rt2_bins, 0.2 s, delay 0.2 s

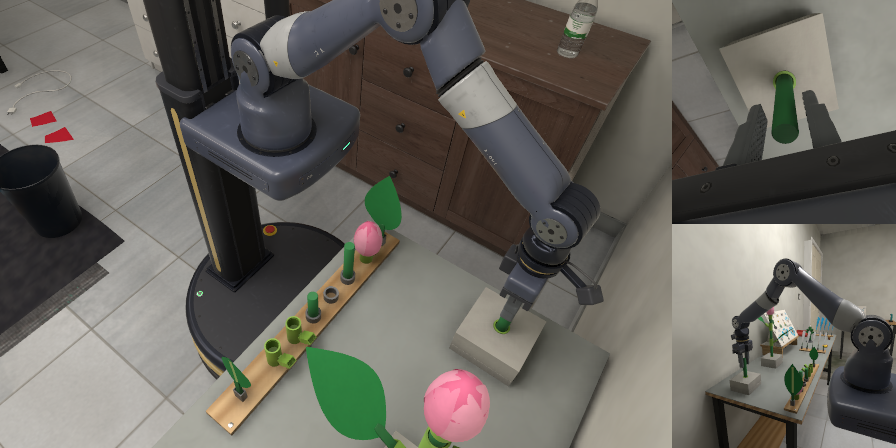R 628 -49 140, 0 0 -100, -1 -100 0, 37. Base. Camera 641 -575 850, -38 52 -77, 79 61 2

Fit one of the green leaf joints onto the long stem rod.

0 107 124 145 128 128 128 158 128 128 128
